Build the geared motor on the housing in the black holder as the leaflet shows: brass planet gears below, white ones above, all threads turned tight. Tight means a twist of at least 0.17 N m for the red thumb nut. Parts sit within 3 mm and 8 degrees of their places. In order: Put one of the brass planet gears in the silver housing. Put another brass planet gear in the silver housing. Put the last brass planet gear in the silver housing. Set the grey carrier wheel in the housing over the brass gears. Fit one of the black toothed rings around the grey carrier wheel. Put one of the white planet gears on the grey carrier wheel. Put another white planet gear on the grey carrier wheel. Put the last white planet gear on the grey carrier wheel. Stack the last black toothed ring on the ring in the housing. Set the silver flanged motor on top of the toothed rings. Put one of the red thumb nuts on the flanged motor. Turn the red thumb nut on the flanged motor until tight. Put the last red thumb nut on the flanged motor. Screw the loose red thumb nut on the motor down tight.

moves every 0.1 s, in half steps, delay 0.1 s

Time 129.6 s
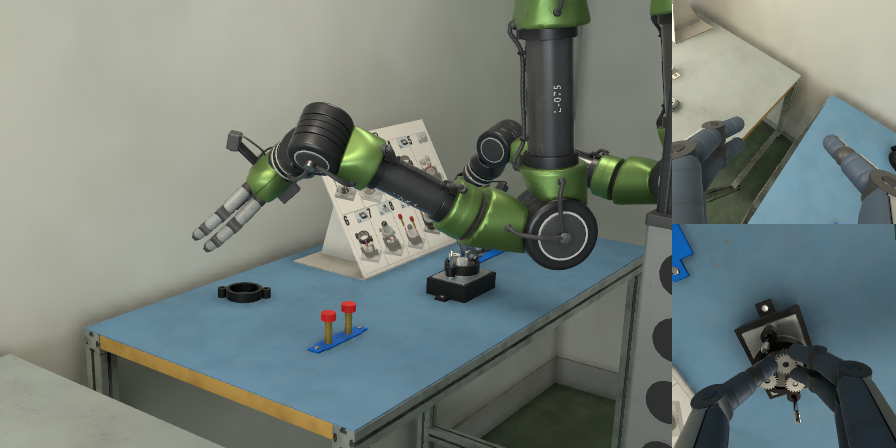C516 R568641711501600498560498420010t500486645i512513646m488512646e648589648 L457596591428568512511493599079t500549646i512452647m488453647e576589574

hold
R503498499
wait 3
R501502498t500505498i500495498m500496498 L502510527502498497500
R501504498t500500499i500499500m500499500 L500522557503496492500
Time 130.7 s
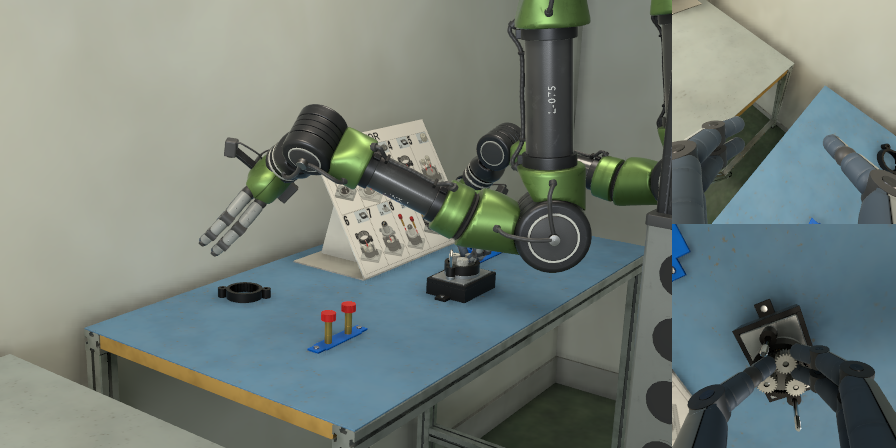C516 R568642711501600498560498420014t500483645i512515646m488514646e648589648 L457602607434575511505490599079t500549646i512452647m488453647e574590572

R503496499i500502500m500503500 L500546620509484470500
R502490501t500496500i500504500m500505500 L500546620509484470500
R504468505500506500500t500488500i500513500m500513500 L500546620507482469500
R506446513500514500500t500487500i500513500m500513500 L500546620507482466500
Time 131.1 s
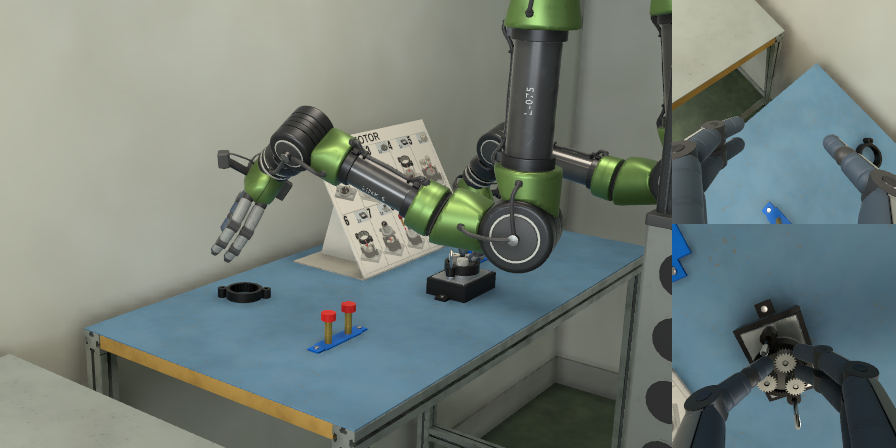C516 R568641711501600498560498420022t500480645i512519646m488519646e648588648 L457611628448585508493486599079t500549646i512452647m488453647e565590572

R514438535500526500500m500510500 L500546620507480466500
R521444558500538500500 L500546620505480465500
R527458574501546498500 L500546620504478467500
R528468576501548498500 L499544619503478469500
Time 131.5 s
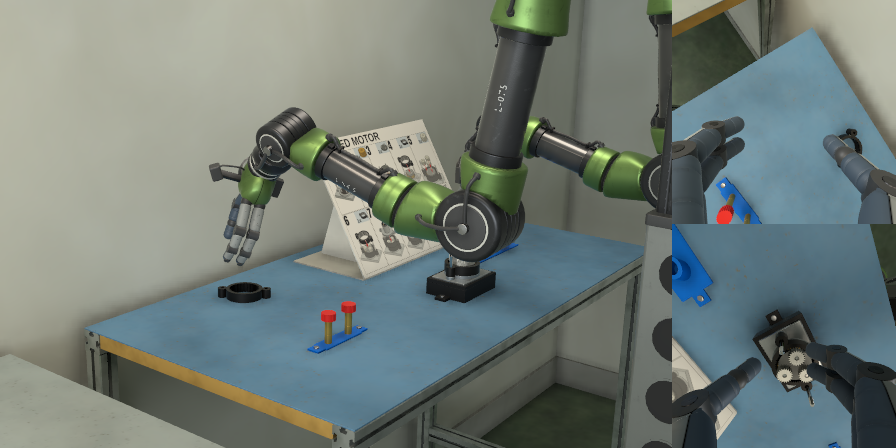C516 R571631718500600498545498411045t500468645i512530646m488530646e645589649 L458620649466594505478487597079t500549646i512452647m488453647e552589581

R527478574501548498500 L499546619503478469500
R527484571501548498500 L500546620502480471500
R526488568503548499500 L500546620501482472500
R525490565503548499500 L500546618500482474500
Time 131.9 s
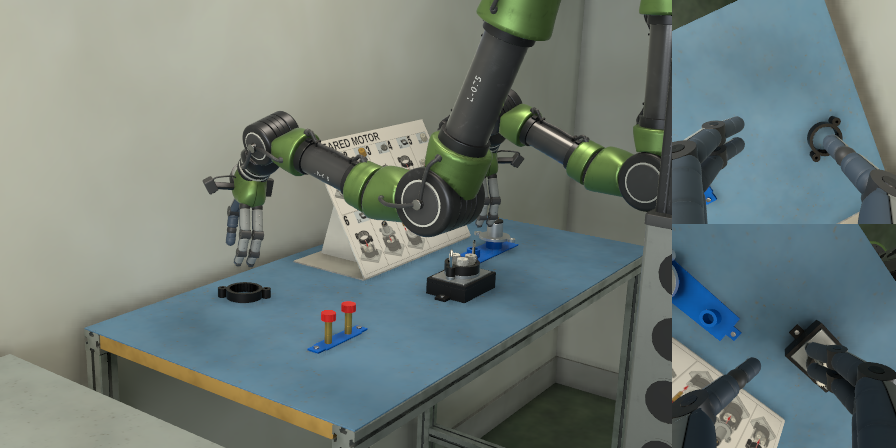C516 R575627731501600498517498402045t500468645i512531646m488531646e638590654 L458628671484599502463492593079t500549646i512452647m488453647e539585594

R524492564503548499500 L500542610498484477500
R524494564501548498500 L500538599498486480500
R524496564501548498500 L502530579500490486500
R523498561501546498500 L503522556
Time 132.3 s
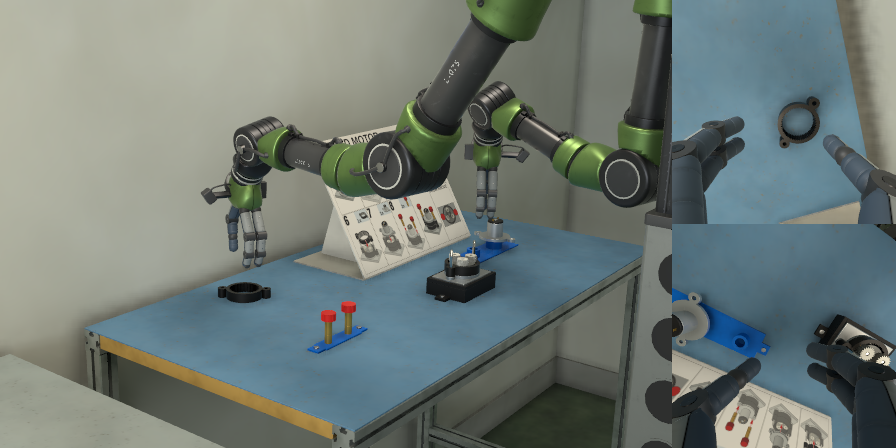C516 R579626743500600499488499401045t500468645i512531646m488531646e632590660 L458636690497600500454499589079t500549646i512452647m488453647e528575610

R523498561503546499500 L503512530
R525496562503548499500 L501504510501498498500
R525496565502548501500
R524498567502548501500 L502498497
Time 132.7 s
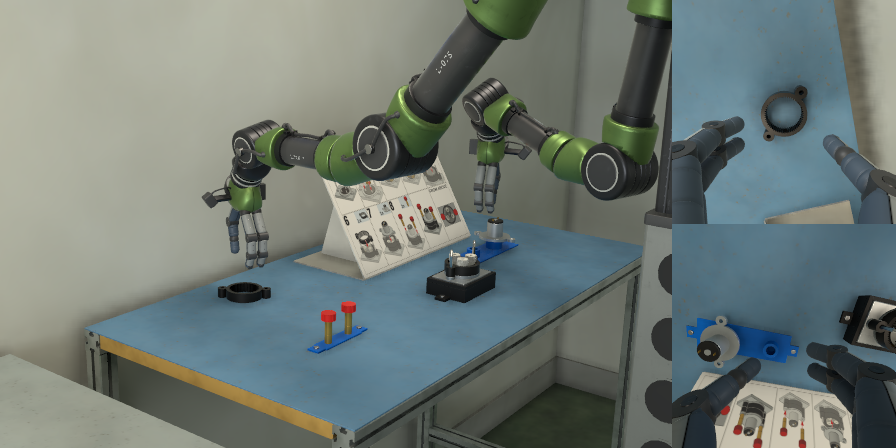C516 R583626755500600499460499408045t500468645i512531646m488531646e626589669 L458638696500600500452500588079t500549646i512452647m488453647e524570617

R524498571503548499500
R526498575501548498500
R529498579501546498500
R529498582500544500500
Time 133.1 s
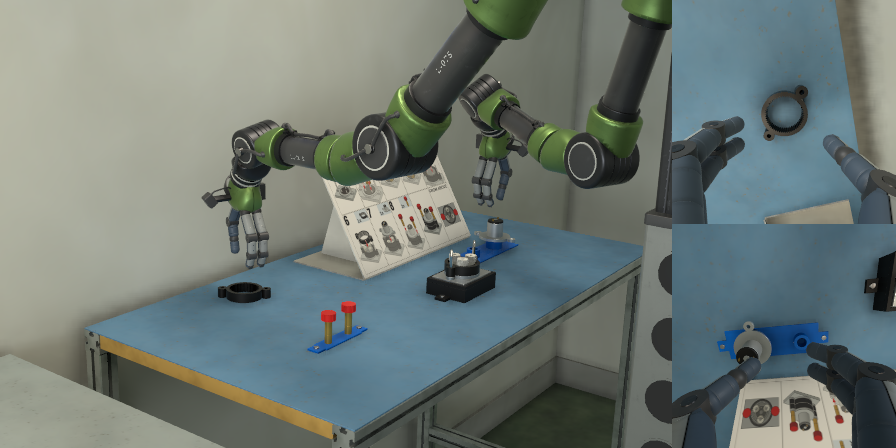C516 R588626768500600500436500424045t500468645i512531646m488531646e621587679 L458638696500600500452500588079t500549646i512452647m488453647e524570617

R526498572502536501500
R523496557502528501500
R515496533503516499500
hold
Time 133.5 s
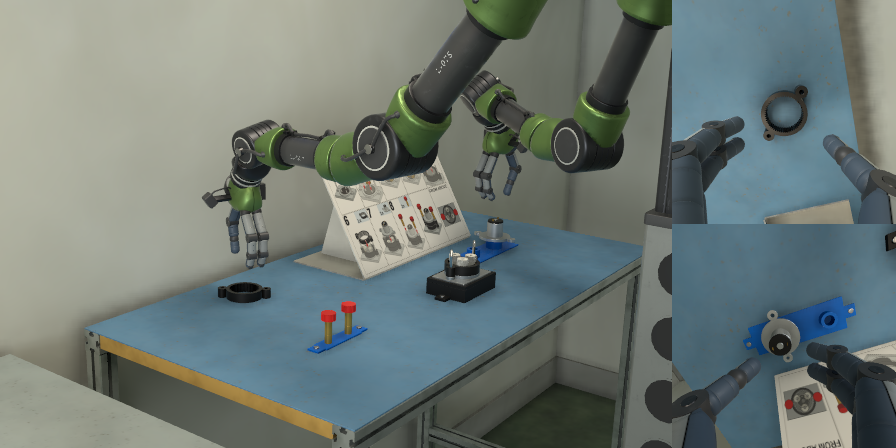C516 R592626780500600500421500439045t500468645i512531646m488531646e617583691 L458638696500600500452500588079t500549646i512452647m488453647e524570617

hold
R499498497500500500500
hold
hold
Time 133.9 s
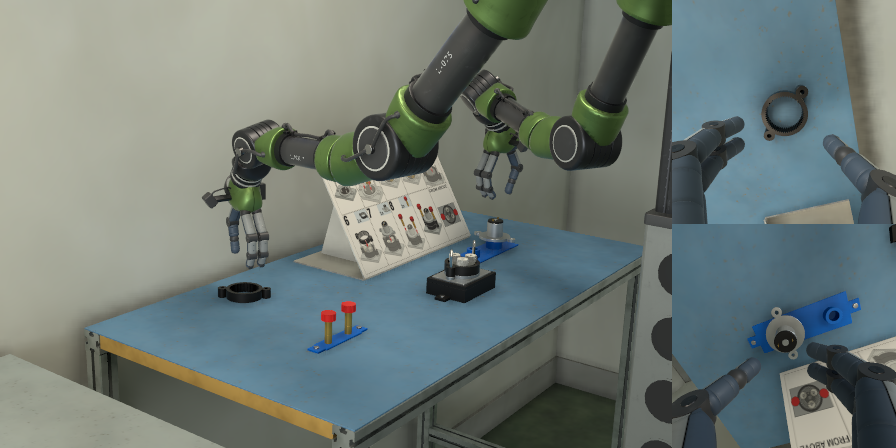C516 R593626781500600500420500440045t500468645i512531646m488531646e617582693 L458638696500600500452500588079t500549646i512452647m488453647e524570617

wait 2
R500496496 L499498497
L498500496
hold
R499498497
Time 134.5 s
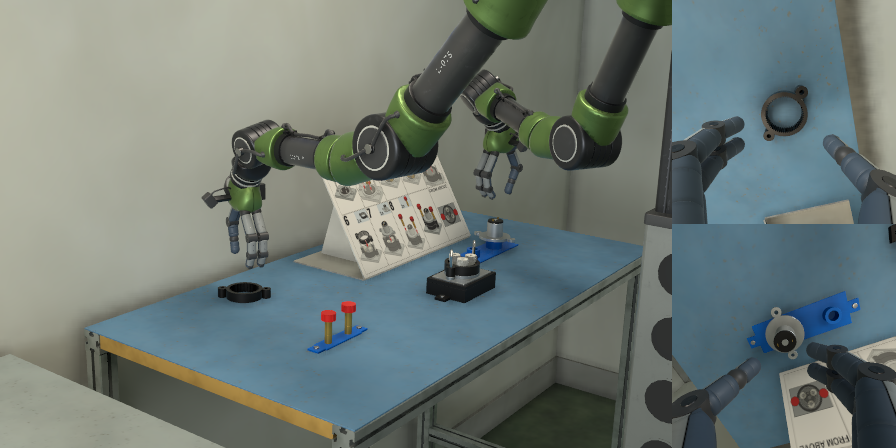C516 R593626781500600500420500440045t500468645i512531646m488531646e617582693 L458639696500600500452500588079t500549646i512452647m488453647e524570617

hold
hold
R499502497 L500502496
R499514497e498516503 L500514496e498514503
R502530497e498532503 L500530496e498532503
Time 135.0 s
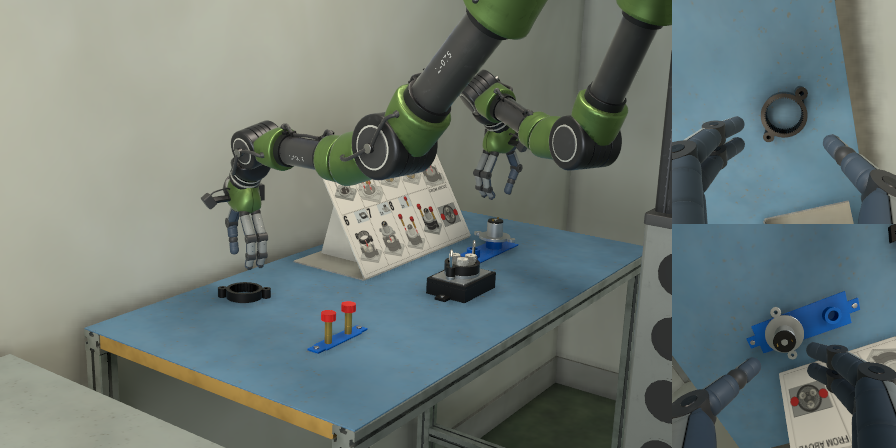C516 R592626781500600500420500440045t500468645i512531646m488531646e616582693 L458639696500600500452500588079t500549646i512452647m488453647e524570617

R502540497e498544503 L501540498e498542503
R501532498e498536503 L501532498e498534503
hold
hold
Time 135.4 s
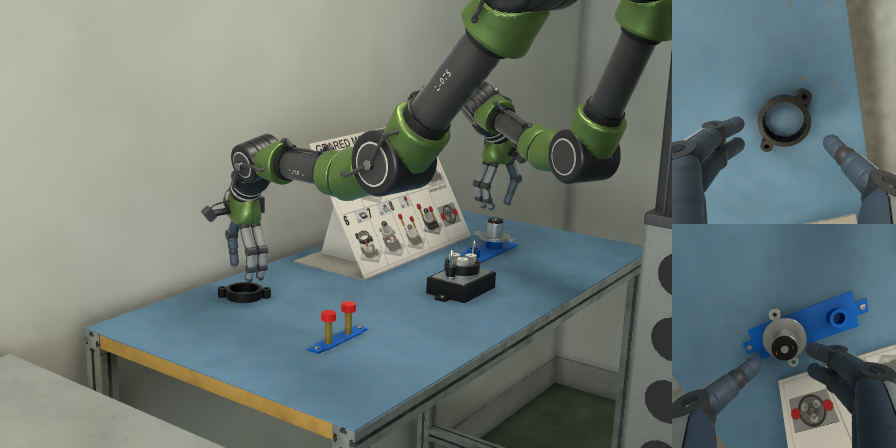C516 R592633781500600500420500440045t500468645i512531646m488531646e617588693 L458645696500600500452500588079t500549646i512452647m488453647e524576617

hold
hold
hold
hold
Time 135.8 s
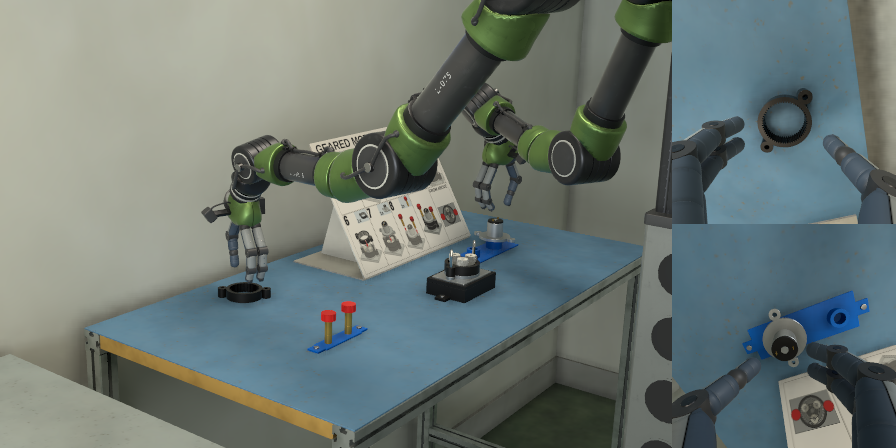C516 R592633781500600500420500440045t500468645i512531646m488531646e616589693 L458645696500600500452500588079t500549646i512452647m488453647e524577617

L498524499
L497546501t500497500i500503500m500503500
L498558499t500498500
L498552499t500498500i500502500
L502536497t500493500i500506500m500506500
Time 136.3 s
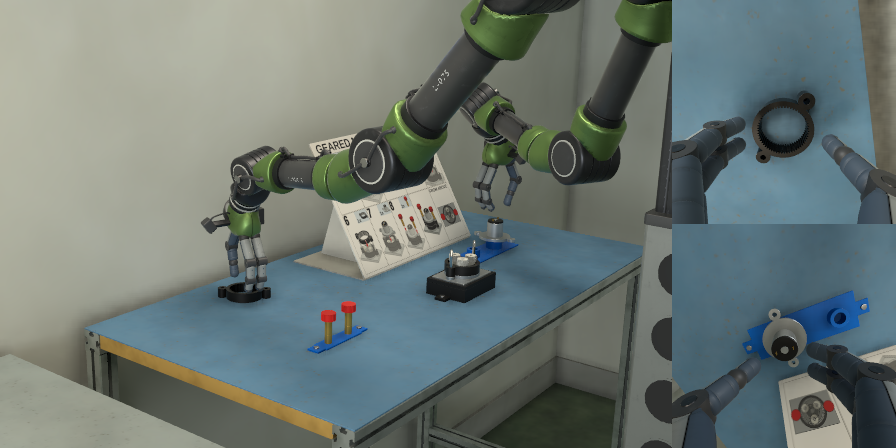C516 R592633781500600500420500440045t500468645i512531646m488531646e616589693 L457652696501600500452500588075t500547646i512454647m488454647e522575618

L501518498t500496500i500505500m500505500
Lt500496500i500505500m500505500
Lt500496500i500505500m500499500
Lt500495500i500500499m500499500
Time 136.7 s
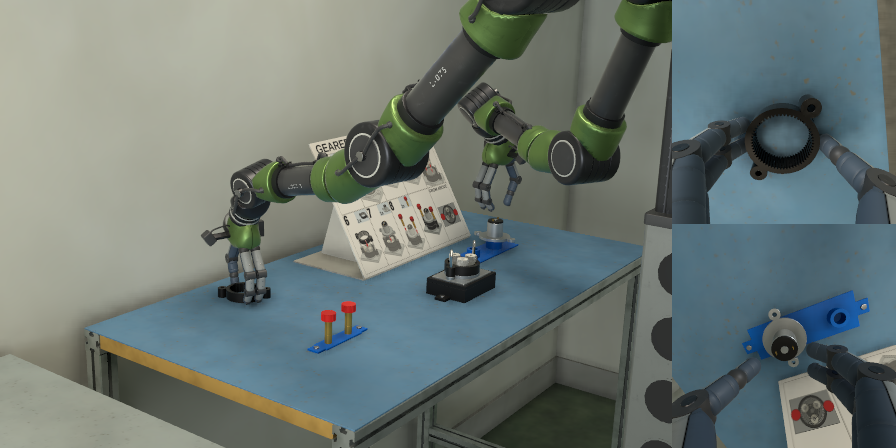C516 R592633781500600500420500440045t500468645i512531646m488531646e616589693 L457657696501600500452500588067t500542646i512458647m488458647e521573620

Lt500498500i500501500m500502500
Lt500494499i500506500m500507500
Lt500489498i500511499m500511499
L502498497t500487498i500512499m500512499
L502494497t500487498i500513499m500512499
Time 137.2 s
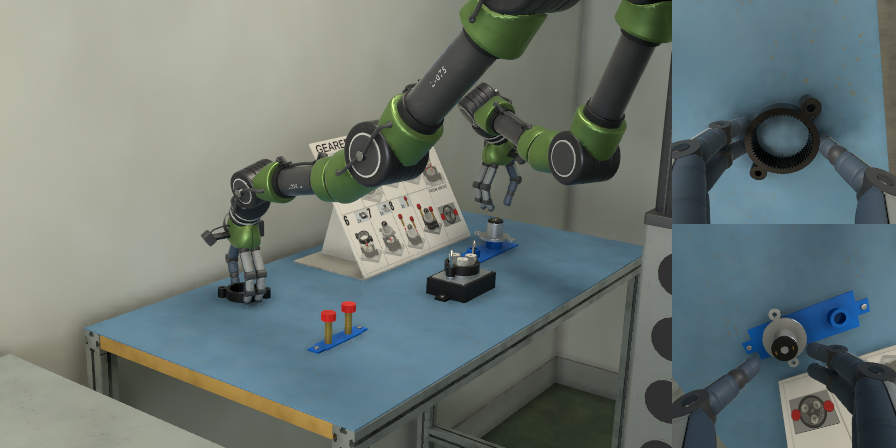C516 R592633781500600500420500440045t500468645i512531646m488531646e616589693 L457657696500600500452500588063t500540646i512459647m488459647e521573620

L502484497t500487498
L501470498
L501458498
L501456498
